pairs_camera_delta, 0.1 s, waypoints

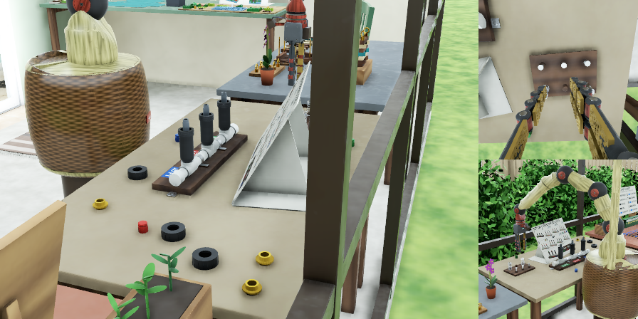R 176 -265 1851, 0 93 38, 35 -35 87, 41. Base. Camera 633, -1 -92 -38

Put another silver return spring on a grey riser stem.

position x=+58 y=+21 z=+61 rotation rx=+0.4 ry=+0.3 rz=-0.6 | base forward=+0 left=+0 turn_left=+0.0
